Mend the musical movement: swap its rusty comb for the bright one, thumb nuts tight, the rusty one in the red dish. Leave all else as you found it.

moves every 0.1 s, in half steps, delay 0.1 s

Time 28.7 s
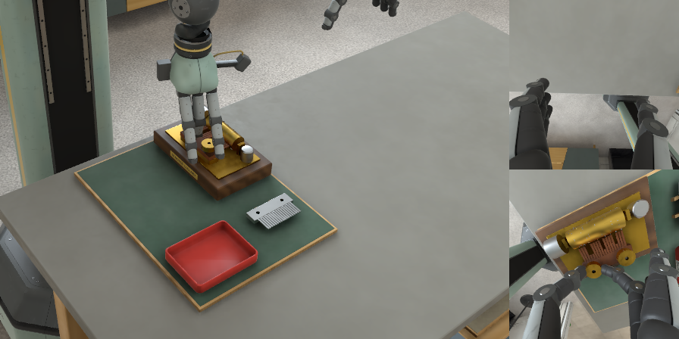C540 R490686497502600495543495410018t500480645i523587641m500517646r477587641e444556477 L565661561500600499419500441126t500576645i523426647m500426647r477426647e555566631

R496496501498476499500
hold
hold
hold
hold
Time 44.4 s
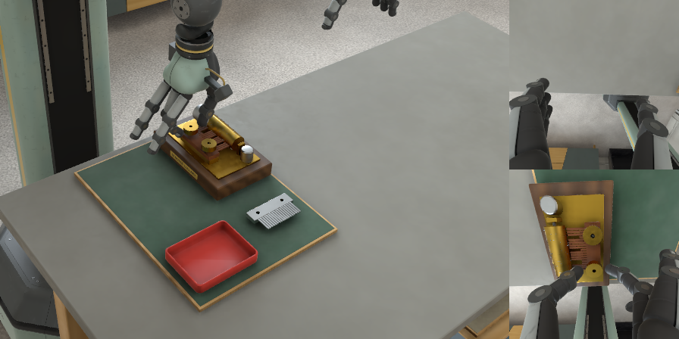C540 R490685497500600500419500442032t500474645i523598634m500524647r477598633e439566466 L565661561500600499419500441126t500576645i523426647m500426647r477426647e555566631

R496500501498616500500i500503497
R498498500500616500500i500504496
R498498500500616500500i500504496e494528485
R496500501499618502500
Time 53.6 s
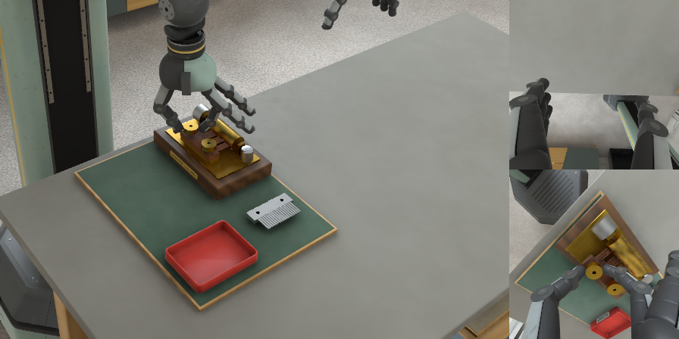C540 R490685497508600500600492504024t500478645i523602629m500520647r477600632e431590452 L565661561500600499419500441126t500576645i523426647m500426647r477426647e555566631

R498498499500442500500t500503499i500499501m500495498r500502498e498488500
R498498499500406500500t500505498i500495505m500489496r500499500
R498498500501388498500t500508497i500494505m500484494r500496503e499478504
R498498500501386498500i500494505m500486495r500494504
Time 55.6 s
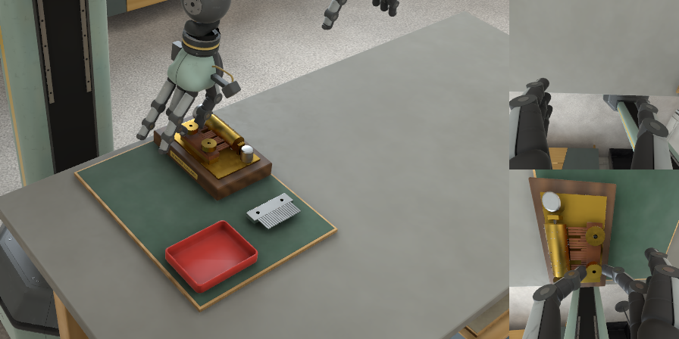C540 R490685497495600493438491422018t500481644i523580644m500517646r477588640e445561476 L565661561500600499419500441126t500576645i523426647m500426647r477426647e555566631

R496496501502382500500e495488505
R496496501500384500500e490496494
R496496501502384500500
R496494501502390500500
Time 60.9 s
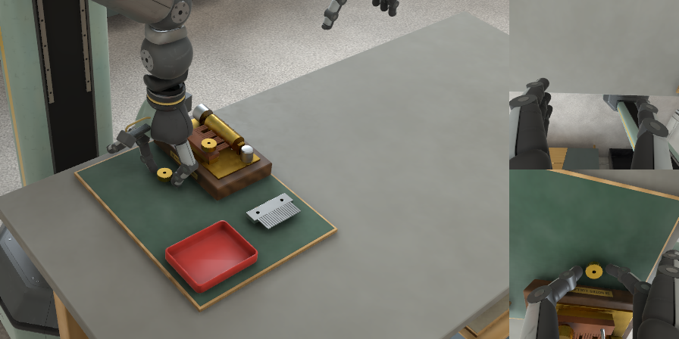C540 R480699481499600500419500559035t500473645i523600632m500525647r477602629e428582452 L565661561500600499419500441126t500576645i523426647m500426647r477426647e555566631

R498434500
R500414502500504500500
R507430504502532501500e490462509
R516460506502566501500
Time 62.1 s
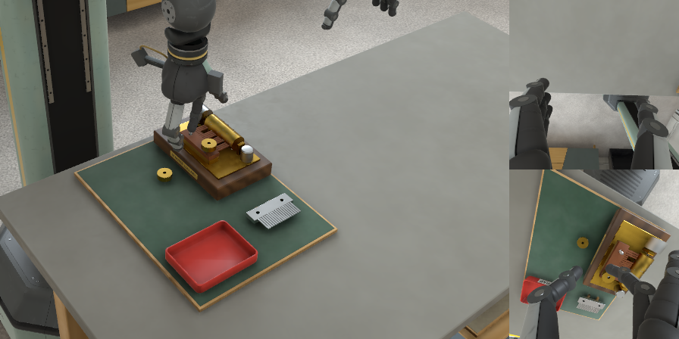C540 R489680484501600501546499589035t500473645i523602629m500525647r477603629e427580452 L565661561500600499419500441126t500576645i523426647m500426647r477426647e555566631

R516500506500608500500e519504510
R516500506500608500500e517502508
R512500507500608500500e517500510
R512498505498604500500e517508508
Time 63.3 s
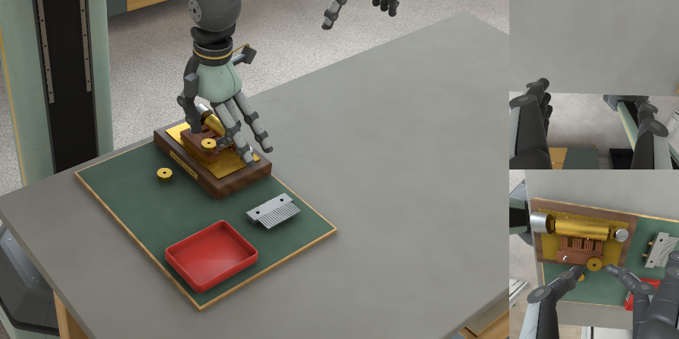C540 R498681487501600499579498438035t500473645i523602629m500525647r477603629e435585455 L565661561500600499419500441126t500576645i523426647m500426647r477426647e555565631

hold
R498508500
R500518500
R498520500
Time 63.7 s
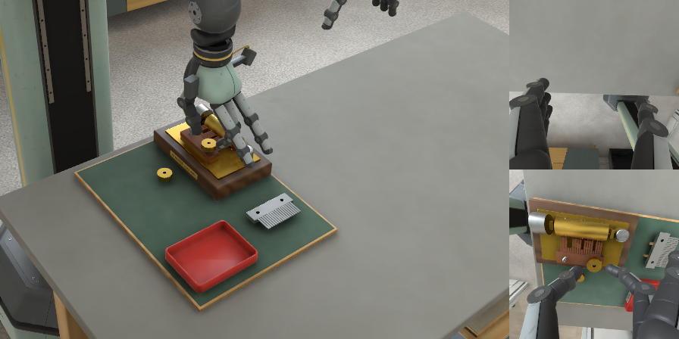C540 R498682487501600499579498438035t500473645i523602629m500525647r477603629e435586455 L565661561500600499419500441126t500576645i523426647m500426647r477426647e555565631

R496518501
R496510501
hold
hold
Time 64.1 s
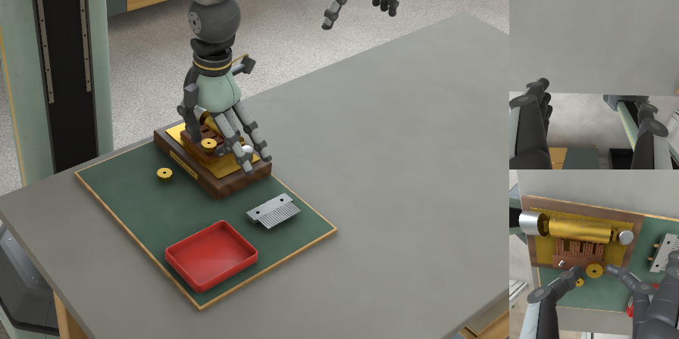C540 R498686487501600499579498438035t500473645i523602629m500525647r477603629e436589455 L565661561500600499419500441126t500576645i523426647m500426647r477426647e555565631

R498498500498496499500t500501500m500498500
R498498500498492499500t500505500m500495500
R499498502500488498500m500495500
R499498502500486498500m500495500
R498498500500482498500t500505500m500495500
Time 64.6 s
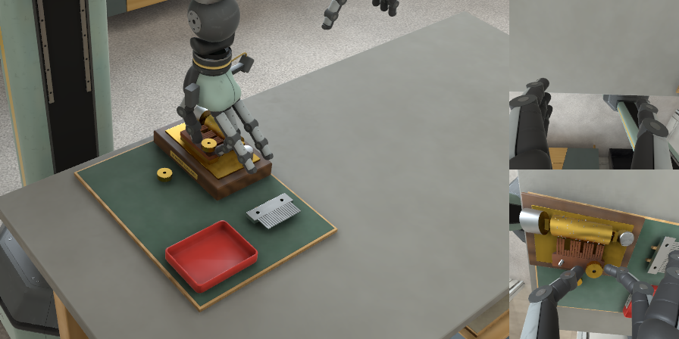C540 R498686487502600498582497443028t500476645i523602629m500522647r477603629e436588455 L565661561500600499419500441126t500576645i523426647m500426647r477426647e555565631

R496498501499476496500m500495500
R496498499499464496500t500504500e493488498
R496500499499448494500t500503499i500499501m500494498r500499501
R496500501499424494500t500507497i500494505m500487495r500496504
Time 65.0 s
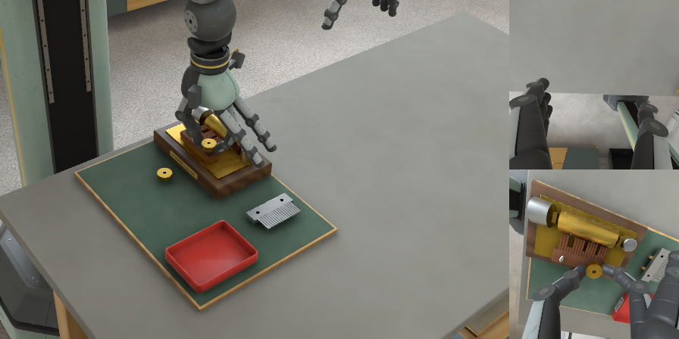C540 R498686487505600498591495460021t500480645i523602629m500518647r477603629e435587455 L565661561500600499419500441126t500576645i523426647m500426647r477426647e555566631

R498498500499402496500t500512495m500480491r500494505e494478501
R498498500500390498500i500494505m500481492r500493506
R498498500501388498500t500512496i500494505m500481492r500492506
R498498500503388497500i500494505r500494504e500476506
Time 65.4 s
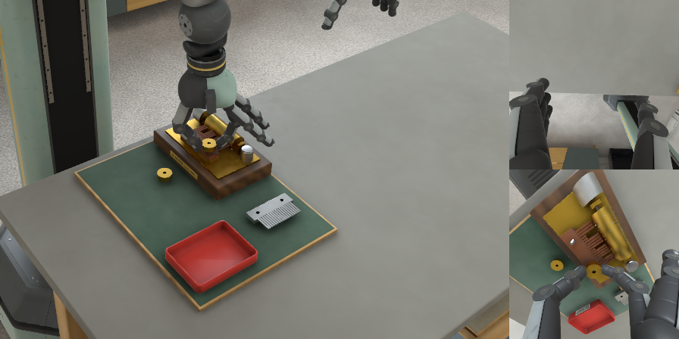C540 R498686487507600501596492527018t500481644i523597634m500517646r477596635e433582455 L565661561500600499419500441126t500576645i523426647m500426647r477426647e555566631

R498498500503388497500i500493505r500495503
R498498500503388497500i500494504r500495503
R498498500503388497500r500494504e518474522
R498498500502388500500i500496502r500493504
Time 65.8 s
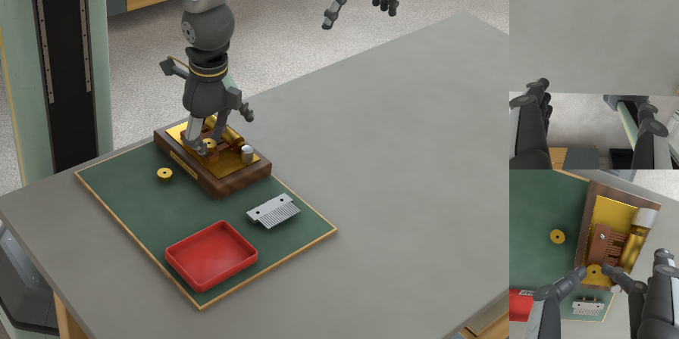C540 R498686487504600509544490589018t500481644i523590639m500516646r477589639e433577457 L565661561500600499419500441126t500576645i523426647m500426647r477426647e555566631

R500498502500386500500i500496502r500495503
R499496502498386499500i500496502r500498501e536466543
R499496502495388495500i500495503r500498501
R499496502492388492500
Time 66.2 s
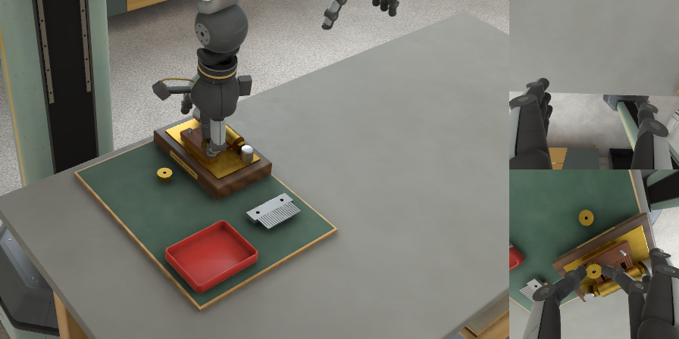C540 R498686487496600508463491592018t500481644i523585642m500517646r477583643e440570464 L565661561500600499419500441126t500576645i523426647m500426647r477426647e555566631

R497496503493388489500e510478524
R497496503496388491500e502490508
R498496500499386494500e499494502
R498496500499388496500e500500500
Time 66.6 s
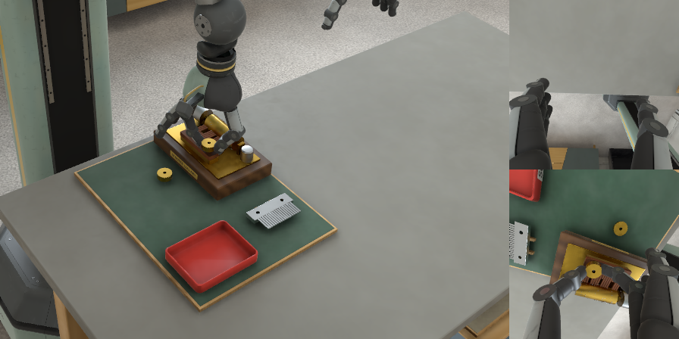C540 R498686487498600500406498533018t500481645i523581644m500516646r477582644e442565469 L565661561500600499419500441126t500576645i523426647m500426647r477426647e555566631

R498496500500390498500
R498496500501388498500e500500500
R499496502502386500500e500502498
R499496502500386500500e502502500
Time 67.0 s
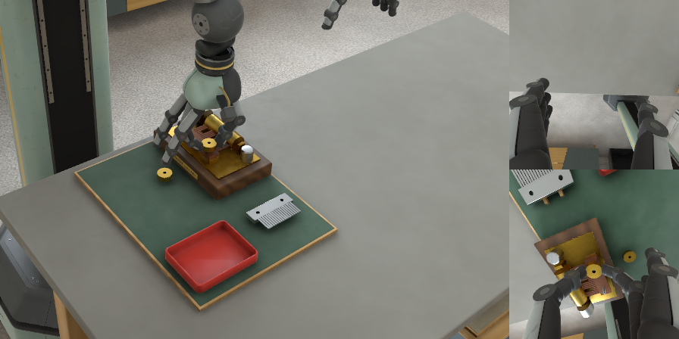C540 R498686487500600499412499452018t500481645i523581644m500516646r477582644e442564470 L565661561500600499419500441126t500576645i523426647m500426647r477426647e555566631

R499496502500388498500e502502500
R499496502501388498500e500498502
R499496502502388500500e500500500
R499496502500386500500
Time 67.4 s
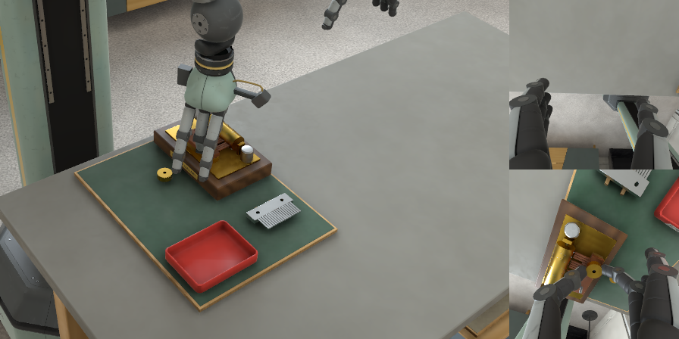C540 R498686487500600499477499403018t500481645i523581644m500517646r477582644e442564470 L565661561500600499419500441126t500576645i523426647m500426647r477426647e555565631

R499496502500394500500
R499496502502436500500
R499496502502478500500
hold
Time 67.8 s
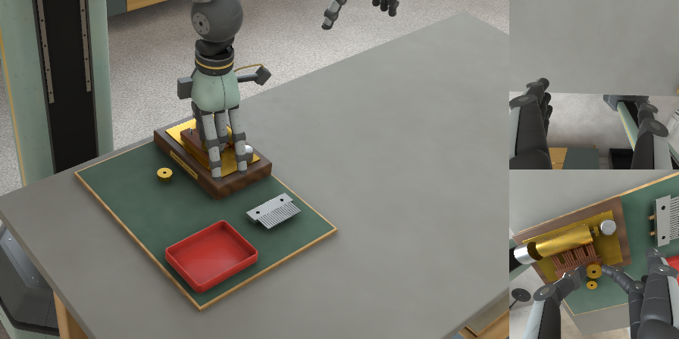C540 R498686487500600499546499411018t500481645i523581644m500517646r477582644e443561473 L565661561500600499419500441126t500576645i523426647m500426647r477426647e555565631

hold
R499496502500506500500t500509497m500486495r500499500
R498496500500514500500t500503499m500495499
R498496500500520500500t500499500m500501500r500501500
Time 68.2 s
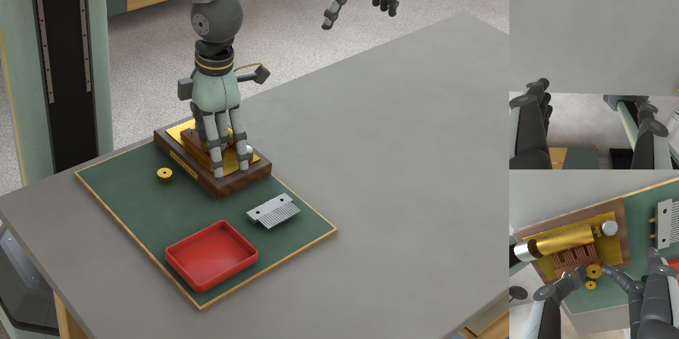C540 R498686487500600499546499411018t500481645i523581644m500517646r477581644e443561473 L565661561500600499419500441126t500576645i523426647m500426647r477426647e555565631

R498498500500530500500r500501500
R496498501500562500500t500499500
R496498501500598500500t500499500m500500499
R496500499500614500500t500497500m500502500
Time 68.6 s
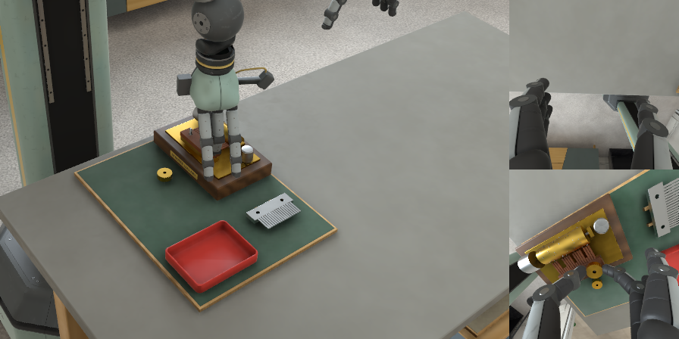C540 R498685487500600499520499402022t500480645i523581644m500519647r477582644e443563471 L565661561500600499419500441126t500576645i523426647m500426647r477426647e555565631

R496500499500618500500t500495500i500507496m500504500r500507496
R496500501498618500500i500512493m500505500r500511493
R496500501498618500500i500515490m500503500r500511493
R498498500500618500500i500513490r500510493
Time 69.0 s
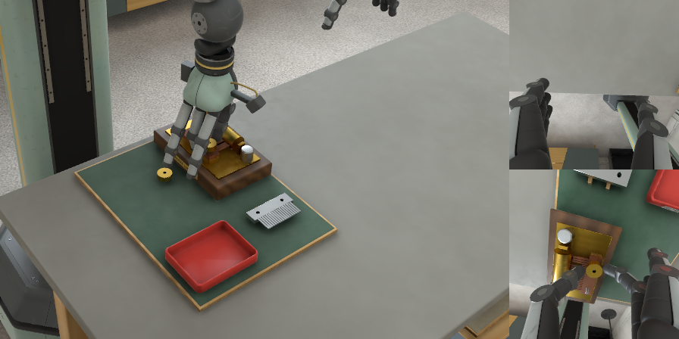C540 R498685487500600499439499421029t500476645i523587641m500523647r477587641e440570464 L565661561500600499419500441126t500576645i523426647m500426647r477426647e555565631

R498498500500618500500i500508493r500510492
R498500499498618500500i500507494r500508493e497530486
R496500501499618502500r500506495
R498498500501618506500i500506495r500504497
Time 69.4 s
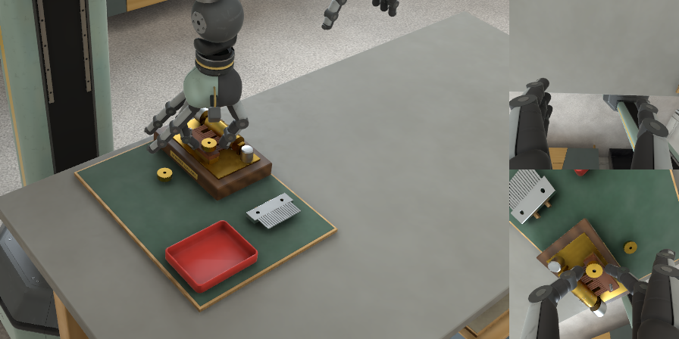C540 R498685487500600500400500497032t500474645i523595635m500524647r477599633e438578460 L565661561500600499419500441126t500576645i523426647m500426647r477426647e555566631

R500498500504616509500i500506495
R498500499506616509500i500506494e495534487
R498500499508618508500i500504496
R496500501507616504500
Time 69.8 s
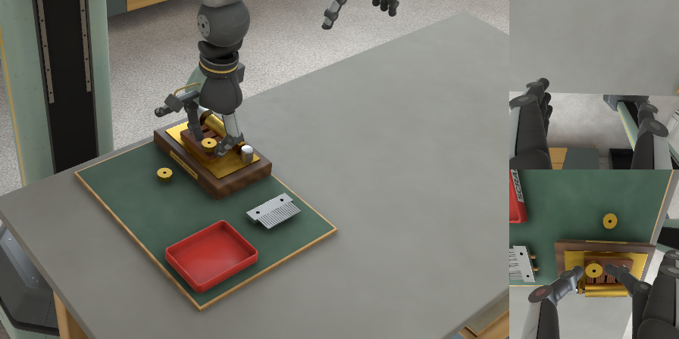C540 R498686487496600505435494576032t500474645i523601631m500524647r477602629e437585457 L565661561500600499419500441126t500576645i523426647m500426647r477426647e555566631

R496500501502616501500i500504497
R494500500500614500500e472530478
R496498501498616500500i500503497
R497498503496616501500
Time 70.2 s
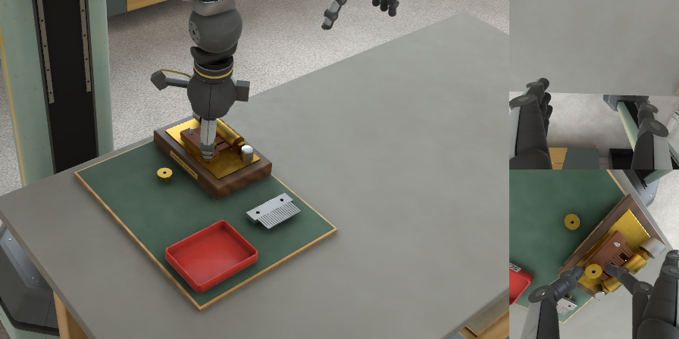C540 R498686487502599510516490598032t500474645i523602630m500524647r477602630e432593452 L565661561500600499419500441126t500576645i523426647m500426647r477426647e555566631

R497498503497614503500e500502500
R498498500499612502500e505484505
R498496500499612502500e508478506
R497498503499612502500e513482509
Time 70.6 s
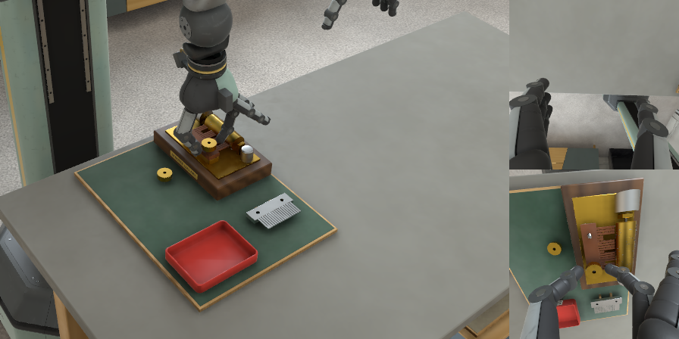C540 R498686487507600504584492553032t500474645i523603629m500524647r477602630e430594451 L565661561500600499419500441126t500576645i523426647m500426647r477426647e555566631

R496498501498612500500e513484509
R498498500501614504500e520480515
R500498500504614509500e526474520
R500498500502582508500e523480519
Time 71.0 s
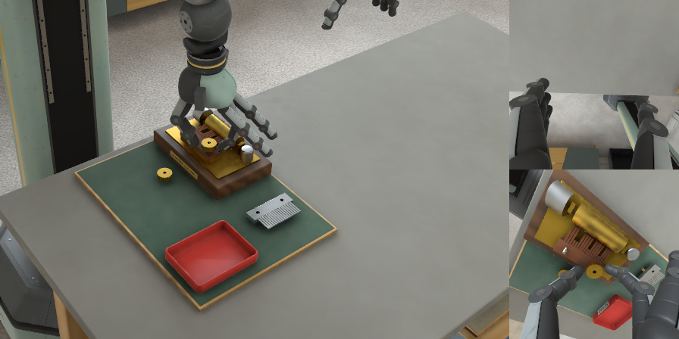C540 R498686487506600498596494471032t500474645i523603629m500524647r477602630e433590453 L565661561500600499419500441126t500576645i523426647m500426647r477426647e555565631

R498500500501536504500
hold
hold
R496498501500494498500t500501500m500499500
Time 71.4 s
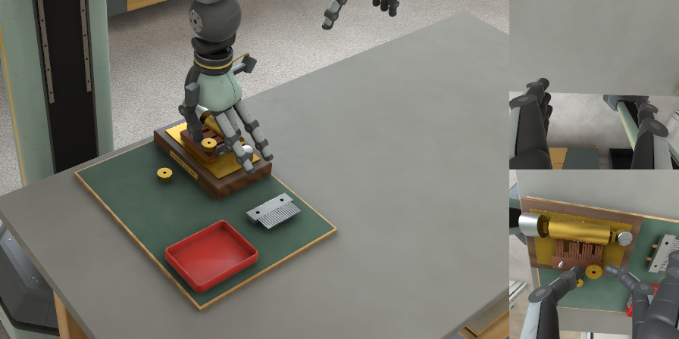C540 R498686487502600499579498438032t500474645i523603629m500524647r477602630e436587456 L565661561500600499419500441126t500576645i523426647m500426647r477426647e555565631

R498498500500488498500t500504500m500496500
R498498500498482499500t500505500m500495500
R498498500497472497500t500505500m500495500e501486504
R496498501499438494500t500505500m500495500
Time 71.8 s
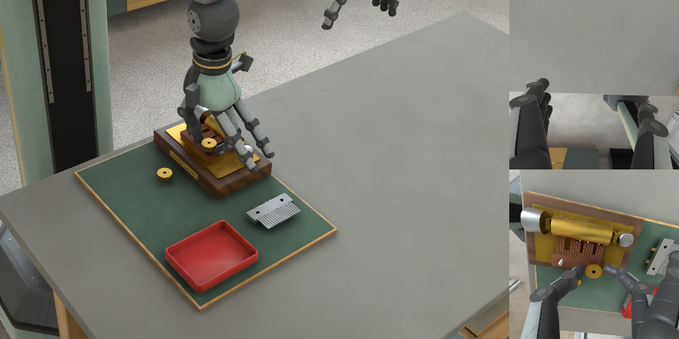C540 R498685487503600498583497445027t500477645i523603629m500521647r477602630e436587456 L565661561500600499419500441126t500576645i523426647m500426647r477426647e555565631

R496498501498402492500t500502499i500499501m500497499
R496498499500386494500t500505498i500497503m500493497r500499501e489478499
R498498499501384498500t500508497i500494505m500488495r500495504
R498498499501384498500t500509497i500494505m500486495r500492506
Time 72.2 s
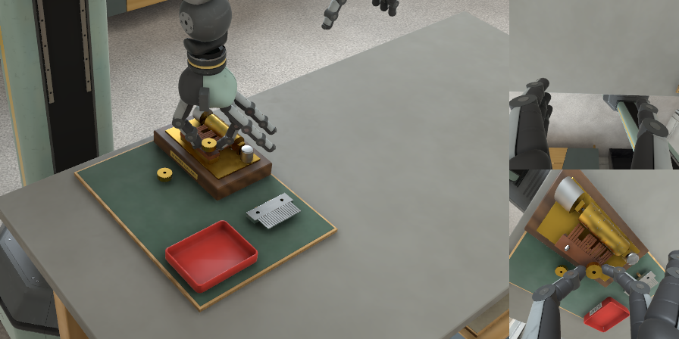C540 R498686487507600500600493505021t500480645i523602629m500518646r477602630e433582455 L565661561500600499419500441126t500576645i523426647m500426647r477426647e555565631

R498498500501382496500i500494505m500486495r500493506e500474508
R498498500503382495500i500494505r500494505
R500498500503382497500i500493505r500493505e513474517
R500498500504382499500t500509497i500493505
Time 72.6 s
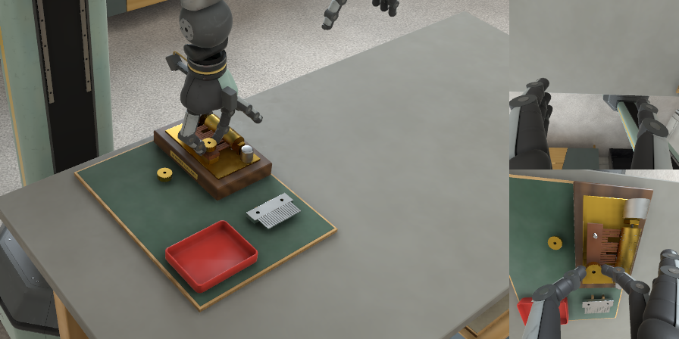C540 R498686487506600507559491580019t500480644i523596635m500517646r477595636e433577456 L565661561500600499419500441126t500576645i523426647m500426647r477426647e555566631

R500498500502382500500e532470535
R500498502500384498500i500495503r500496502
R500496502495384497500r500496502
R499496502493384496500r500495503
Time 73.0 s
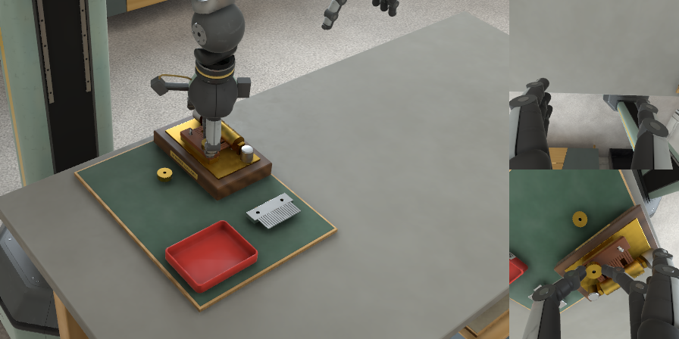C540 R498686487498600509476490597019t500480644i523589640m500517646r477588640e439570463 L565661561500600499419500441126t500576645i523426647m500426647r477426647e555565631

R499496502492384492500i500496502r500495503e519476532
R499496502495384489500e506484515
R497498503498382490500e500490506
R499498502499382494500i500497502r500499500
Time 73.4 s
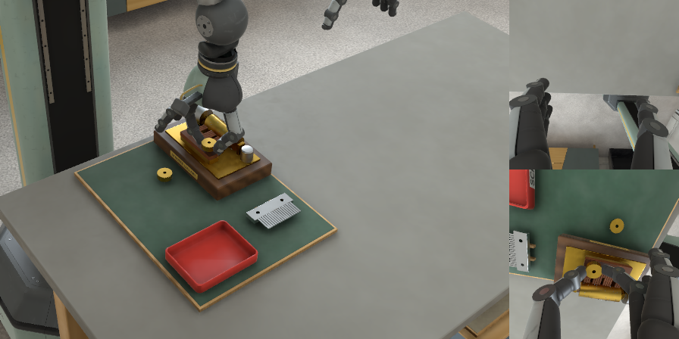C540 R498686487498600501410497543019t500480644i523584642m500517646r477582644e442565470 L565661561500600499419500441126t500576645i523426647m500426647r477426647e555566631

R499496502499384496500
R499496502500384498500
R499496502500384500500i500499500r500498501e508490515
R499496502502384500500i500501499r500497501e502500501
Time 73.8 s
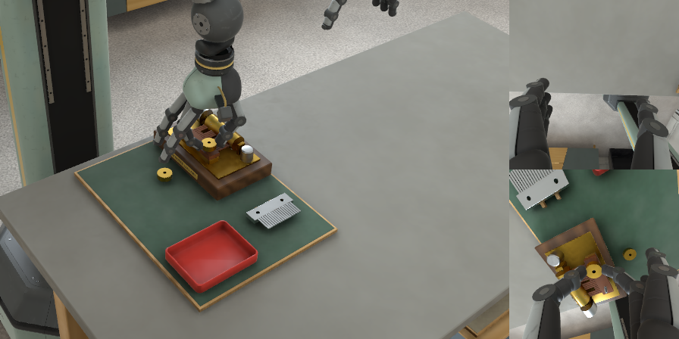C540 R498686487500600499409499458019t500481644i523582644m500517646r477581644e444560474 L565661561500600499419500441126t500576645i523426647m500426647r477426647e555566631

R499498502502384500500e500502498
R499498502501386498500i500499500e500502500
R499498502501386498500e500500500
R499498502500388500500e503498503
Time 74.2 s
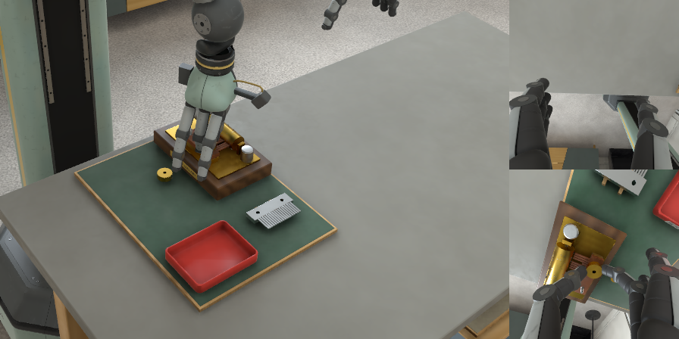C540 R498686487500600499474499403019t500481644i523582644m500517646r477578645e444560475 L565661561500600499419500441126t500576645i523426647m500426647r477426647e555566631

R499498502500392500500i500497501
R498498500500426500500
R496496501500470500500
hold
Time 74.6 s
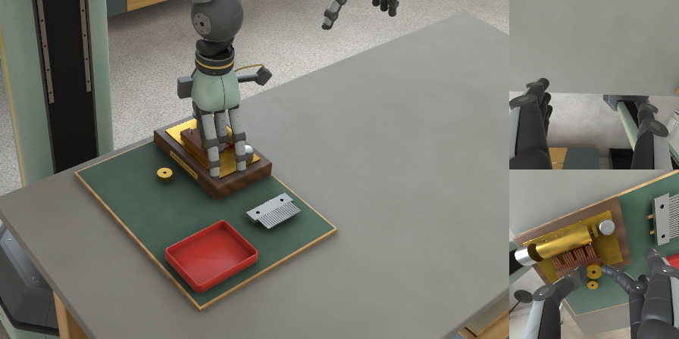C540 R498686487500600499545499411019t500481644i523578645m500517646r477578645e445558477 L565661561500600499419500441126t500576645i523426647m500426647r477426647e555566631

R498498500502500500500
hold
Rt500507498m500488496
R499498502500506500500t500503499m500495498
